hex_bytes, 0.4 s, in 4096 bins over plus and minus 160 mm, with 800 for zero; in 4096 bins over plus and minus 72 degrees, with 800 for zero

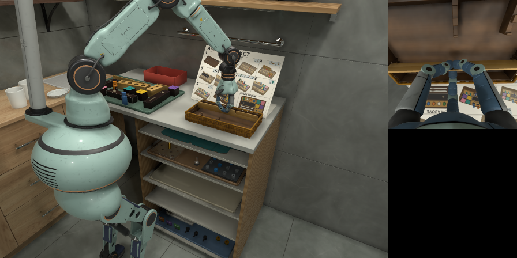R 161 508 1078, 4 100 3, -47 -1 88, 0, tips 0 -5 147, 6 4 146, -10 7 147. Base. Camera 1390, 1 50 87, 100 -2 0

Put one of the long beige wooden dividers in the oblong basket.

8057FE837800800800FFF8007D282282F81582E7D981881A800800800
